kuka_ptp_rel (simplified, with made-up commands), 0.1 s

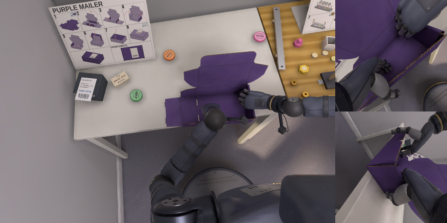R joints 68 51 -111 111 0 -22 22, 493 -120 846, 63 -2 -78, 7 100 3, 11, tips 16 34 123, 22 60 125, 4 60 126, -12 58 121, -27 57 108. L joints 13 13 -42 115 5 -95 34, 412 44 845, -20 3 -98, -96 19 20, 63, tips 15 -7 124, 21 -85 125, 4 -85 125, -12 -86 122, -28 -88 109. Torso joints 750. Base. Camera 137 198 1772, 35 4 -94, -11 -99 -8

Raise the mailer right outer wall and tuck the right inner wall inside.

R: PTP_REL {A1 -0.14, A2 0.06, A3 0.24, A4 -0.02, A5 0.27, A6 0.04, A7 0.32}
R: GRIP(0.4)
L: GRIP(62.0)
